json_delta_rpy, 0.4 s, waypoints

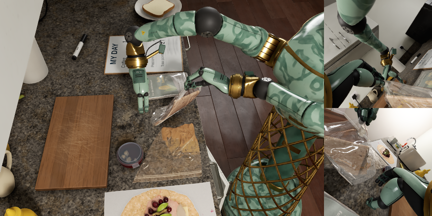R 386 -386 50, 0 0 -100, 71 71 0, 43, tips 13 11 104, 18 67 105, 3 67 105. L 310 -277 139, 35 -65 -67, -31 60 -74, 0, tips 13 -37 105, 18 -46 107, 3 -40 105. Camera 792 71 779, -45 -43 -78, -66 75 -2

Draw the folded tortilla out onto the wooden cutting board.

{"right": {"position": {"x": 0.1, "y": 0.2, "z": 0.0}, "thumb": {"thumb_x": -0.1, "thumb_y": 0.1, "thumb_z": 0.0}, "index": {"index_x": 0.0, "index_y": -0.4, "index_z": 0.0}, "middle": {"middle_x": 0.0, "middle_y": 0.2, "middle_z": -0.1}}, "left": {"position": {"x": -2.7, "y": -3.4, "z": 5.7}, "rotation": {"roll": -0.1, "pitch": 0.2, "yaw": -0.7}, "thumb": {"thumb_x": 1.2, "thumb_y": -18.6, "thumb_z": -7.3}, "index": {"index_x": -1.3, "index_y": 13.8, "index_z": -5.4}, "middle": {"middle_x": 0.9, "middle_y": 4.7, "middle_z": -2.9}}}
